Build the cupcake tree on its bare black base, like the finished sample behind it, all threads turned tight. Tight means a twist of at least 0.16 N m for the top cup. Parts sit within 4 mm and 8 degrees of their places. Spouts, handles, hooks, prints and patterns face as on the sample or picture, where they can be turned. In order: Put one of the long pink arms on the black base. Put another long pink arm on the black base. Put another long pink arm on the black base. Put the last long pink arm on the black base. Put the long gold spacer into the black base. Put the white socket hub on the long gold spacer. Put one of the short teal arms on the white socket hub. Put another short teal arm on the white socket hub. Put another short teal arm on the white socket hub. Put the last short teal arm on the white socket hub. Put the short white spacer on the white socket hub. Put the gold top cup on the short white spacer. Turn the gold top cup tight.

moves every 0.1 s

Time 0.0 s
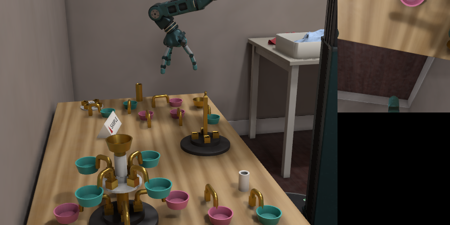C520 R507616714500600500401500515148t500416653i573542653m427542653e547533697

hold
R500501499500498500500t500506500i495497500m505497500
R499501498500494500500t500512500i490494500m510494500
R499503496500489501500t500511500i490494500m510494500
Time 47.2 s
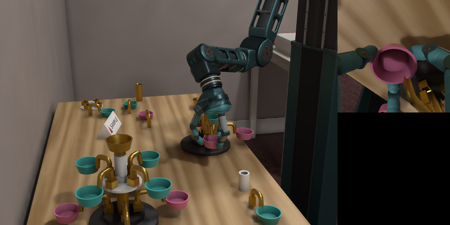C520 R532631548500600500453500588048t500468652i528516652m472516652e572579608

R500506513
R500502505i482491493m519490492
R500500501501500500500i482491493m519490492
R500500500i482491493m519490492
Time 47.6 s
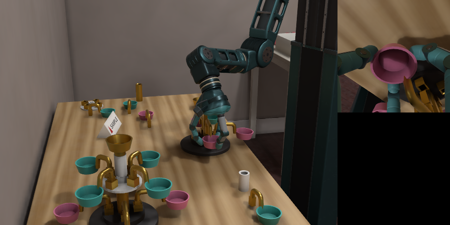C520 R532632552500600501452499588048t500468652i528516652m472516652e573580610

Ri482491493m519490492
R500501500i482491493m519490492
R500502500i482491493m519490492
R500503500501501500500i482491493m519490492
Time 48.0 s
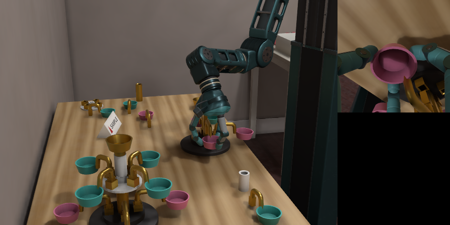C520 R532633552500600501452499588048t500468652i528516652m472516652e573579610

R500504500i482491493m519490492
R500504500i482491493m519490492
R499503500i482491493m519490492
R500504500i482491493m519490492
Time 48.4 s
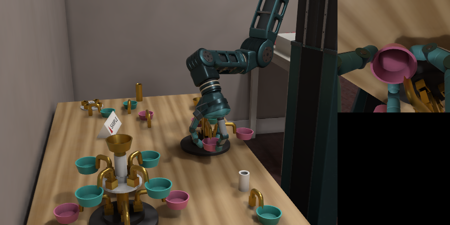C520 R532634552500600502453498588048t500468652i528516652m472516652e573579610

R500505500i482491493m519490492
R500507500i482491493m519490492
R500508500i482491493m519490492
R500508500i482491493m519491492
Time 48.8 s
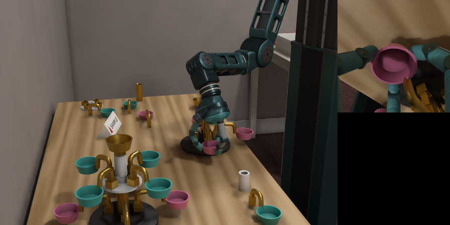C520 R532637552500600502453498588047t500468652i528516652m472516652e573579610

R500508500i482491493m518491493
R500507500i482491493m518491493
R500505499i482491493m518491493
R500502499i482491493m518491493
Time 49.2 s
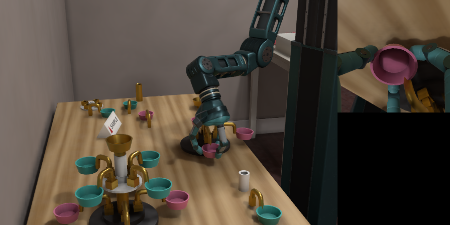C520 R532640552500600502453498588047t500468652i528516652m473516651e573579610

Ri482491493m518491493
Ri482491493m518491493
Ri482491493m518491493
Rt500510497i486493495m514493495
Rt500503499i495498499m505498499
R500499499t500499500i501500500m499500500
Rt500499500
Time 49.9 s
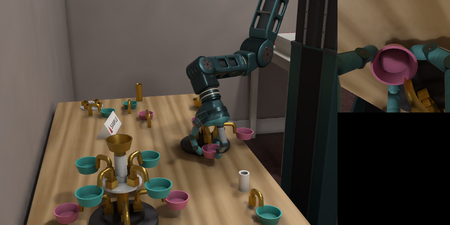C520 R532640552500600502453498588049t500467652i529517652m471517652e573579610

R500498499t500498500i501501500m499501500
R500498500t500497500i502501500m499501500
R500498500t500494500i505503500m496503500
Rt500491500i508505500m491505500
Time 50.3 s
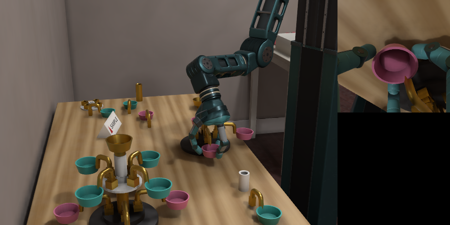C520 R532639552500600502453498588054t500465652i531518652m469518652e573579610

Rm490506500
Rt500495500m494503500
Rm499501500
R500498500t500499501
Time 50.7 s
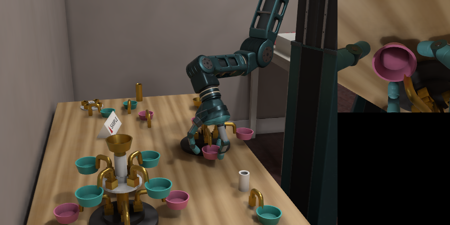C520 R532639552500600502453498588072t500456652i538522652m461523652e573579610

R500490500
R499480501500501500500
R496470503500507498500
R491464507500514496500
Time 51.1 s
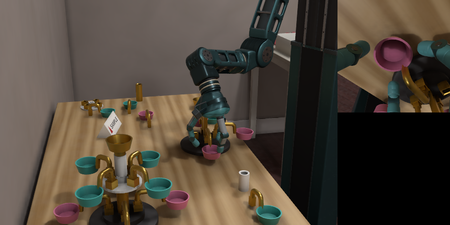C520 R531632552501600502456499590072t500456653i538522652m461522652e573579610

R478467513500520497500
R464474520500524500500
R454484528500527502500
R450492534500528503500
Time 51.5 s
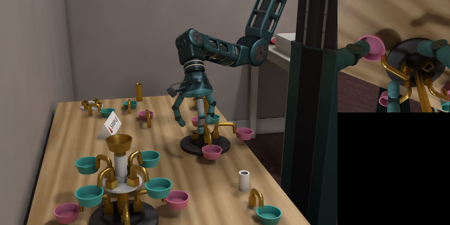C520 R518620560503600501488500599072t500456653i538522652m461522652e568578613

R453500541500526502500
R458503547500523502500
R464505552501521501500
R470506556501520501500
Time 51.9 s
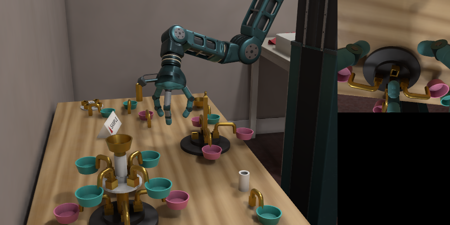C520 R502621576501600500519500598072t500456653i538522652m461522652e564578620

R474506558500519501500
R476506559500519501500
R477506559501520501500
R478507560501521500500
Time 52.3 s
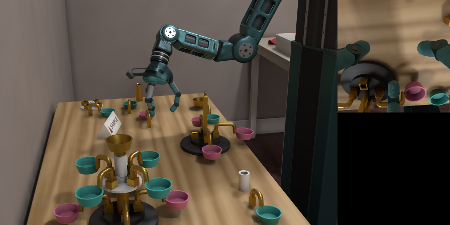C520 R491624604500600499550500587072t500456653i538522652m461522652e563579628

R479507560501521500500
R480506560501521500500
R481507560501522501500
R482507559500522501500
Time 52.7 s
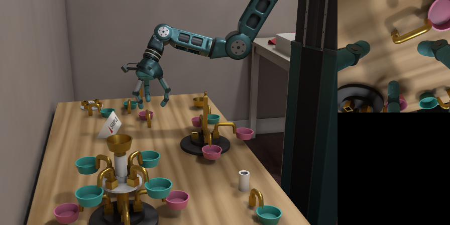C520 R483627630501600500574500567072t500456653i538522652m461522652e561578636

R485508553500519501500
R487509546501517500500
R491510533501512500500
R495510520501508501500
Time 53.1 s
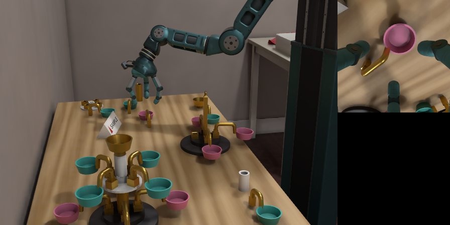C520 R477630649501600499588500547072t500456653i538522652m461522652e557575643

R499506509501504501500
R500502502
hold
hold
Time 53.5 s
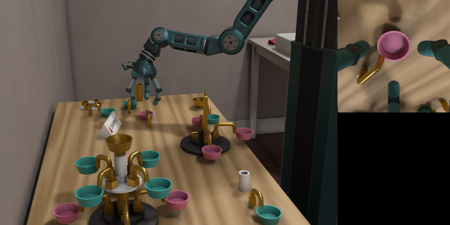C520 R477632651500600500590500544072t500456653i538522652m461522652e557575643

hold
R501504500
R501508500
R501513500
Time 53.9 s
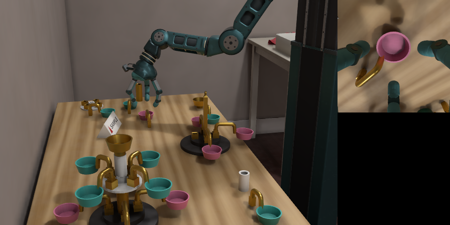C520 R477634651500600500590500544072t500456653i538522652m461522652e557575643

R500517499
R500521499
R500521500
R501518500
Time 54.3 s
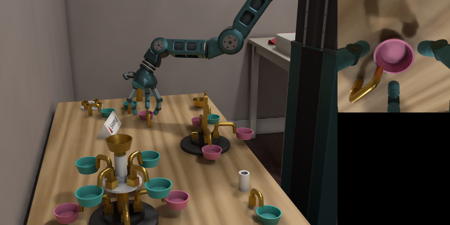C520 R477643651500600500590500544072t500456653i538522652m461522652e557575644

R501515500
R500510500
R500506500
hold
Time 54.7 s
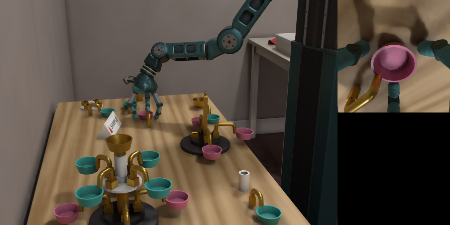C520 R477646651500600500590500544072t500456653i538522652m461522652e556575644

hold
hold
Rt500506500i496497501m504497501
Rt500512500i491495501m509495501
Rt500513499i490494500m510494500
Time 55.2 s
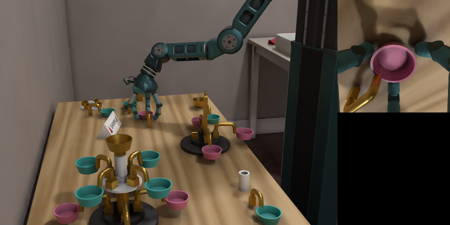C520 R477646651500600500590500544058t500464653i533519653m467519653e556575644

Rt500506500i490494500m511494500
Rt500506500i495497500m505497500
Rt500504499i496498499m504498499
Rt500510496i489494495m510494495
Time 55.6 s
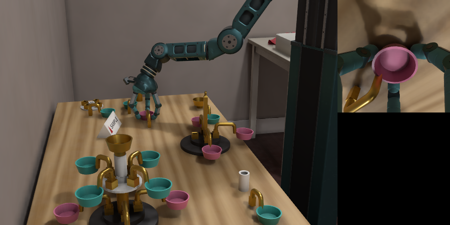C520 R478646651500600500590500544050t500468653i529517653m471517653e556575644

Rt500515494i481489492m518489492
Rt500516494i480488491m519489491
Ri481489492m519489492
hold
Rm518489493
hold
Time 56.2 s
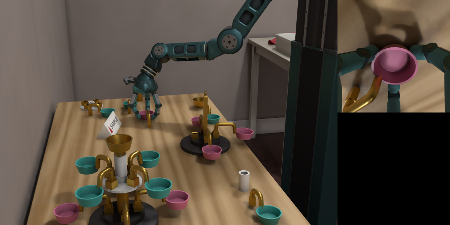C520 R478647651500600500590500544047t500469652i528516652m472516652e556575644

R500494500
R499483500
R500476494499496500500
R502475484499489499500
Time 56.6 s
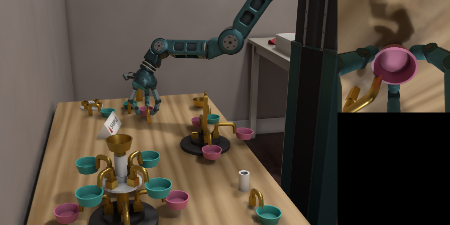C520 R477642651500600500590500544047t500469652i528516652m472516652e557575643

R506479469500479499500
R509484454500471499500
R513488444500465500500
R515491440500463500500
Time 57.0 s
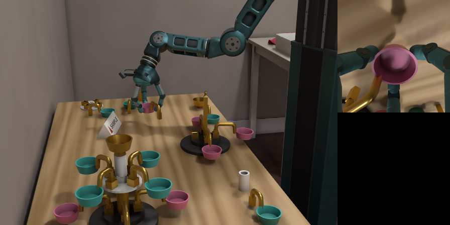C520 R481634633500600500565500576047t500469652i528516652m472516652e558576638

R517493439500462499500
R518493439499461499500
R518493439499461499500i482488492m518489492
R519494439499462499500i482488492m518488492
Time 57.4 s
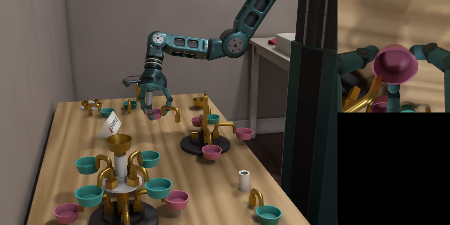C520 R487631611500600501522499598047t500469652i528516652m472516652e556575630

R520496441499465499500i482488493m518488493
R521499446499468499500i483488493m518488493
R518503457498475499500i483488493m517488493
R513506471498484500500i483488492m518488492
